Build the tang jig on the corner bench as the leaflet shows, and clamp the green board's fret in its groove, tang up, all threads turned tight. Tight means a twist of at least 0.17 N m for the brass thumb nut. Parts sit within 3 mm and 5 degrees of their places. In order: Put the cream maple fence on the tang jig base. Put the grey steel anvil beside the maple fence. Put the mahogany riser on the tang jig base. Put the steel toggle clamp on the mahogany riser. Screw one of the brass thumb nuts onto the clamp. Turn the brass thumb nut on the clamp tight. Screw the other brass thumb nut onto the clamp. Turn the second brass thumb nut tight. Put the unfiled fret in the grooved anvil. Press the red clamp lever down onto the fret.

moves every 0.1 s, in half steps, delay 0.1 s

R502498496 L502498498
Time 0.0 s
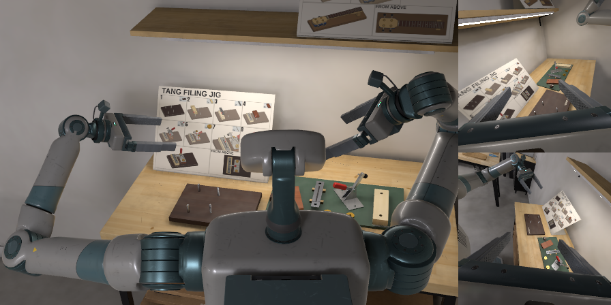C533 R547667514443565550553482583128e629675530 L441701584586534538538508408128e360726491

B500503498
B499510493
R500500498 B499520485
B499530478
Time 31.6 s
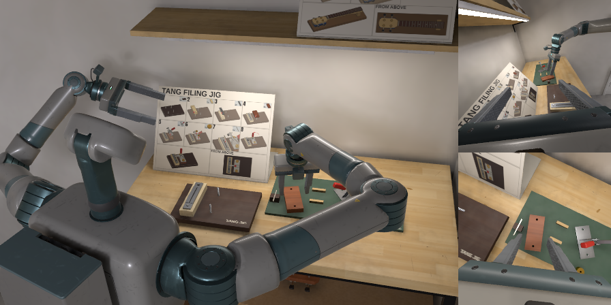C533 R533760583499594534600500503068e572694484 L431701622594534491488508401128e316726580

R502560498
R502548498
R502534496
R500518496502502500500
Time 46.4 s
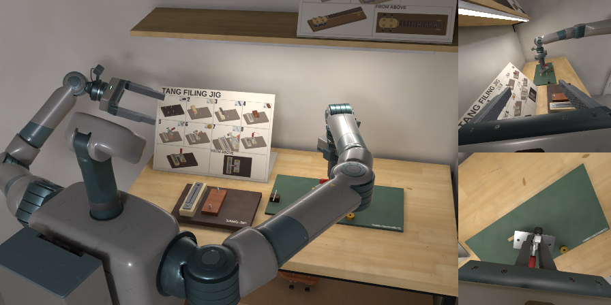C533 R565763589501600500559500419018e558696503 L431701622594534491488508401128e316726580

R422478494500448502500
R422480494500448502500
R422480494500446500500
R422482494500446500500
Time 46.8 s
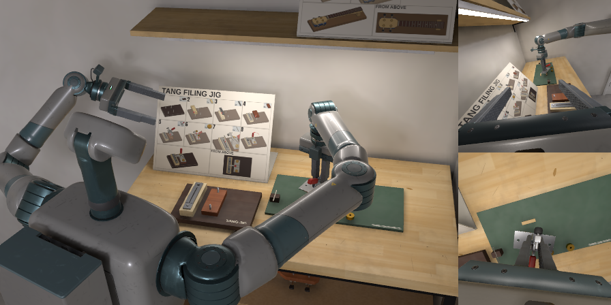C533 R552761589500600500580500440018e558694503 L431701622594534491488508401128e316726580

R422482494500446500500
R422482494500448502500
R422482496500448502500
R424484494500448500500
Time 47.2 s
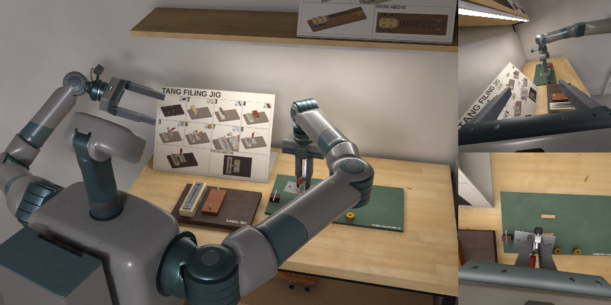C533 R540758588500600500594500466018e558693504 L431701622594534491488508401128e316726580

R422486494500448500500
R422486494500448500500
R422486496500448502500
R422488496500448502500
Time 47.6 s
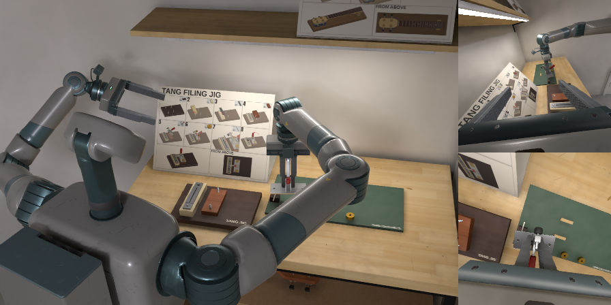C533 R527756588501600500600499495018e555692506 L431701622594534491488508401128e316726580

R422490494500446500500
R422492494500446500500
R422492494500446500500
R424492494500448502500
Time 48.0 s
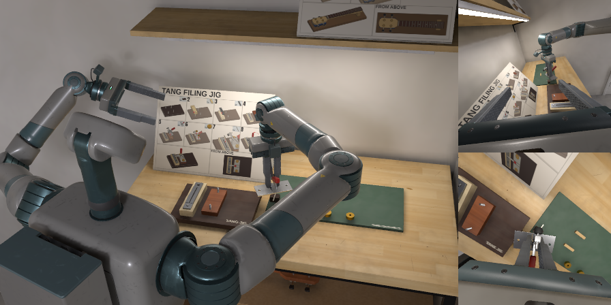C533 R515755588500600500597499524018e552692510 L431701622594534491488508401128e316726580

R422494496500448502500
R424496494500448500500
R422498494500448500500
R424498494500448500500
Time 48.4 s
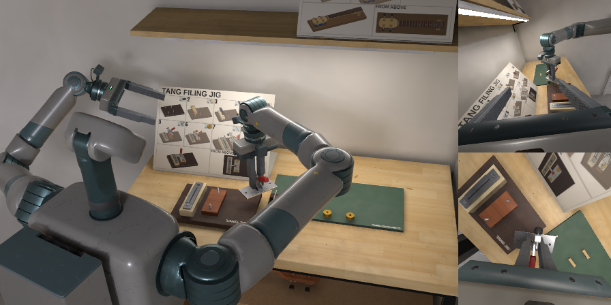C533 R503755587500600500586500551018e548692514 L431701622594534491488508401128e316726580

R424498494500448500500
R424498494500448500500
R422498496500448500500
R422498496500448500500
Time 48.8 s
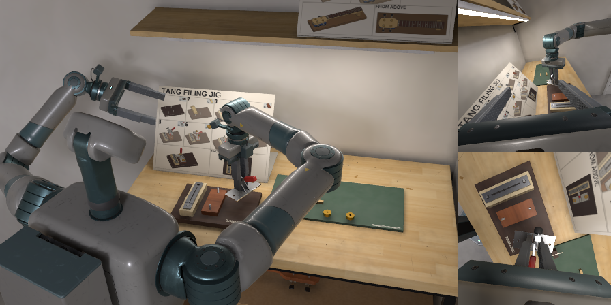C533 R490755587500600500567500574018e542692518 L431701622594534491488508401128e316726580

R422498494500448500500
R422500494500448500500
R424504494500452500500
R432508495500460502500
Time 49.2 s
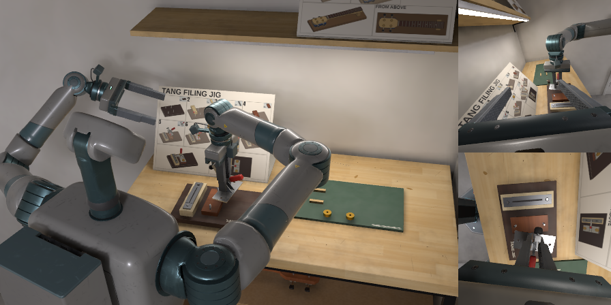C533 R478756587500600500544500590018e536692523 L431701622594534491488508401128e316726580

R444510495500470502500
R460510496500480502500
R474508497
R486506495
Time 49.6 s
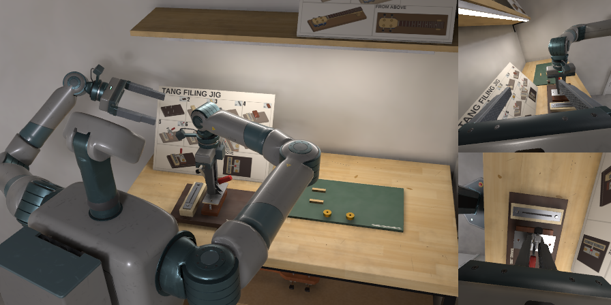C533 R469758587500600500528500596018e530693526 L431701622594534491488508401128e316726580

hold
R498498496
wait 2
R500496498500500498500
hold
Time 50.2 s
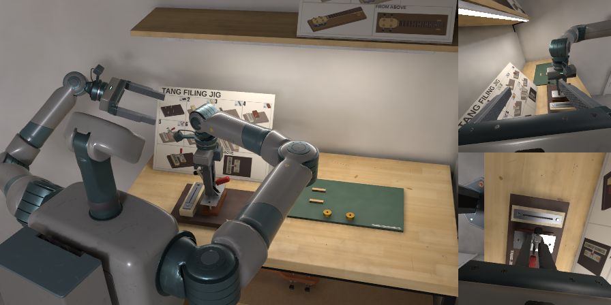C533 R468759587499600500527500596018e529694527 L431701622594534491488508401128e316726580

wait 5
R502496496
hold
hold
hold
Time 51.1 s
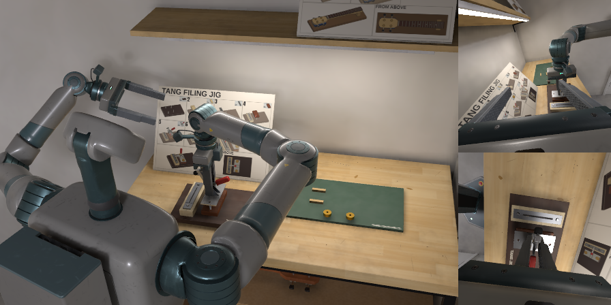C533 R468759587500600500527500596018e529694527 L431701622594534491488508401128e316726580

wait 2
R502502496
R502510496
R502520496
R502526496
R502526496
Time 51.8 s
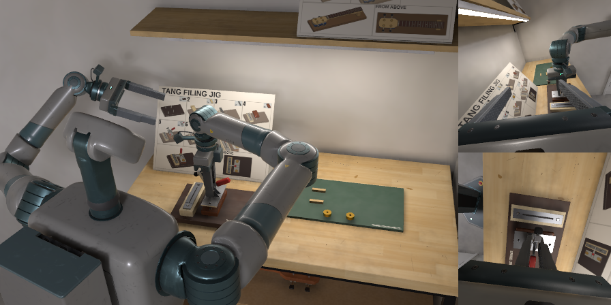C533 R468760587500600500527500596018e529695527 L431701622594534491488508401128e316726580

R502522498502498500500
hold
hold
R500500496500500500500
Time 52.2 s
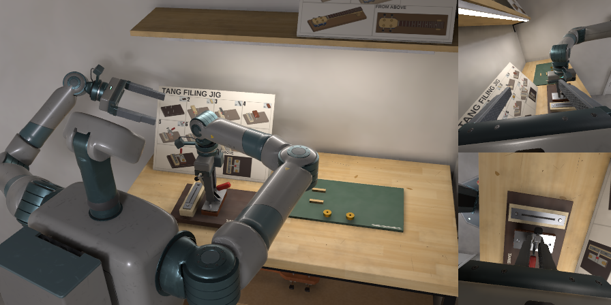C533 R468765587500600500526500596018e529697527 L431701622594534491488508401128e316726580

hold
hold
R500500496500500500524
hold
hold
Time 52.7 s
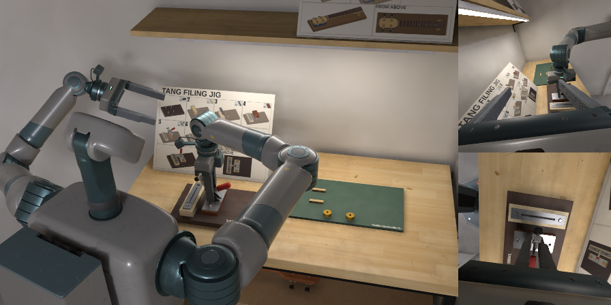C533 R468765587500600500527500596032e529697527 L431701622594534491488508401128e316726580

hold
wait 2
R500476498
R500452498
R502420498
